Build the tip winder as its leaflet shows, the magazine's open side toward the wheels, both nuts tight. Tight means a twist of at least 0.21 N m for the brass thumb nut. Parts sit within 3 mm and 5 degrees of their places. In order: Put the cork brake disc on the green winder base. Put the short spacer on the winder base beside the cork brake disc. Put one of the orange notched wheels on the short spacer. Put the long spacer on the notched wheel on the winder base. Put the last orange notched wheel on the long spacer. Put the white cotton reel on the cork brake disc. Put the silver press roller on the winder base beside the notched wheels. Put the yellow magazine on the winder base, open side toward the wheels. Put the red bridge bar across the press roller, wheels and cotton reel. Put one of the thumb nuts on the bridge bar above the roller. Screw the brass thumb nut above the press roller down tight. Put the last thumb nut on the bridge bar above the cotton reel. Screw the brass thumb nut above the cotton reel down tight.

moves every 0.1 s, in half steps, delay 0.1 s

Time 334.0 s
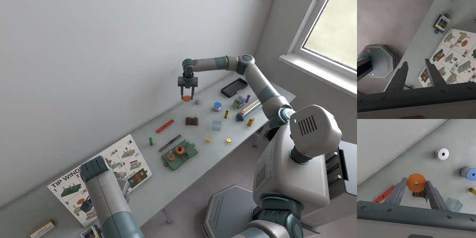C551 R510739489500600501600500495057e595672495 L438699309500600500402500520050e492632243

R477498342497494501500e440488480
R478498343
R479498341498496499500
R479498341498496499500
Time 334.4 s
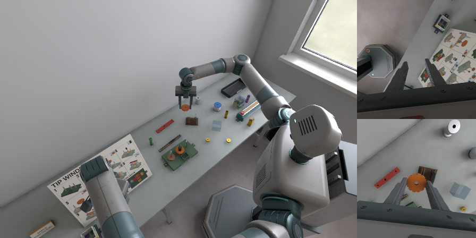C551 R506739466500600500600500497057e587670492 L437700309500600500402500520050e492632243

R478498340498494499500
R479498341
R479498341499494502500e405490449
R479498341e401484439
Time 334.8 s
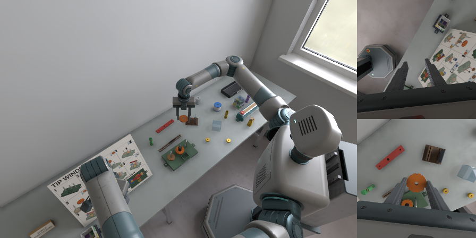C551 R502739442500600500600500500057e575669487 L437700309500600500402500520050e492632243

R479498341499496502500
R479502346500496500500
R481520363498496499500
R486540386498496499500
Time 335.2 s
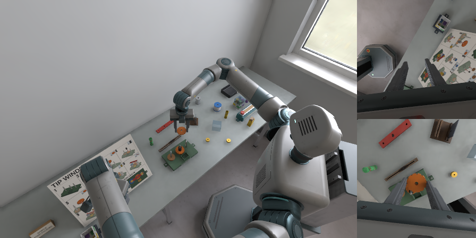C551 R499739418500600500600500502057e560667477 L437700309500600500402500520050e492632242

R492554424
R498556460
R500540484
hold
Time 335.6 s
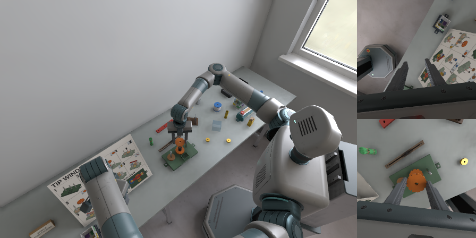C551 R497746403501600500600499504057e550671470 L437700308500600500402500520050e492632242

hold
hold
hold
hold
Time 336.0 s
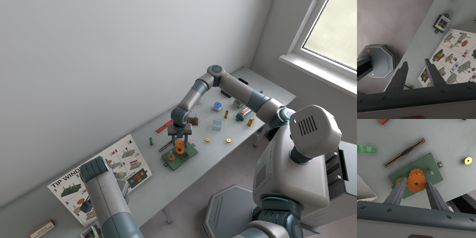C551 R497749403500600500600500504057e549672469 L437700308500600500402500520050e492632242

hold
hold
hold
R505500503
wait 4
